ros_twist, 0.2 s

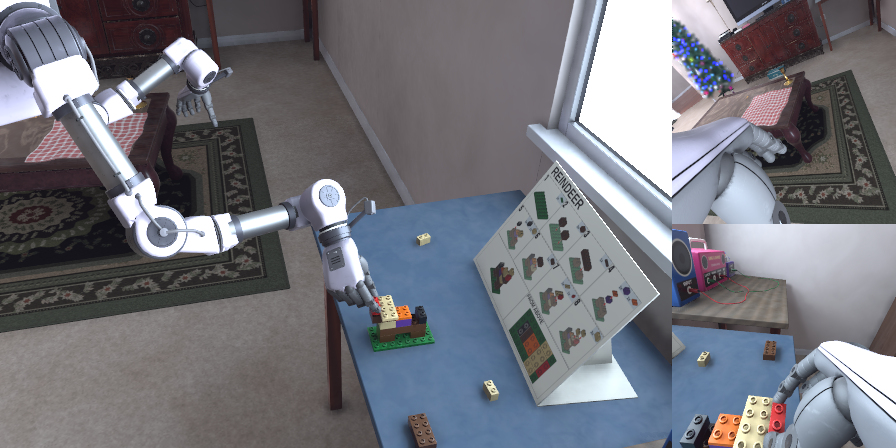R 400 -643 847, 34 -33 -88, -68 -74 1, 16, tips 14 24 124, 22 63 125, 5 45 63, -12 43 56, -28 40 51. L 520 273 865, 12 0 -99, 4 -100 0, 96, tips 15 12 123, 26 -105 124, 5 -106 125, -16 -106 122, -40 -102 103. Base. Camera -174 -1282 1664, 49 64 -59, 79 -62 -2

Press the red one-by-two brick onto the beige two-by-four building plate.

right_twist: {linear: {x: -0.006, y: 0.002, z: -0.012}, angular: {x: 0.12, y: -0.07, z: 0.00}}
right_gripper: {position: 0.000}
right_thumb: {thumb_x: 0.011, thumb_y: 0.000, thumb_z: 0.001}
right_index: {index_x: 0.000, index_y: 0.000, index_z: 0.000}
right_middle: {middle_x: 0.000, middle_y: 0.000, middle_z: 0.000}
right_ring: {ring_x: 0.000, ring_y: 0.000, ring_z: 0.000}
right_little: {little_x: -0.001, little_y: 0.005, little_z: 0.000}
left_twist: {linear: {x: 0.000, y: 0.000, z: 0.000}, angular: {x: 0.00, y: 0.00, z: 0.00}}
left_gripper: {position: 0.096}
left_thumb: {thumb_x: 0.000, thumb_y: 0.000, thumb_z: 0.000}
left_index: {index_x: 0.000, index_y: 0.000, index_z: 0.000}
left_middle: {middle_x: 0.000, middle_y: 0.000, middle_z: 0.000}
left_ring: {ring_x: 0.000, ring_y: 0.000, ring_z: 0.000}
left_little: {little_x: 0.000, little_y: 0.000, little_z: 0.000}
cmd_vel: {linear: {x: 0.000, y: 0.000}, angular: {z: 0.00}}
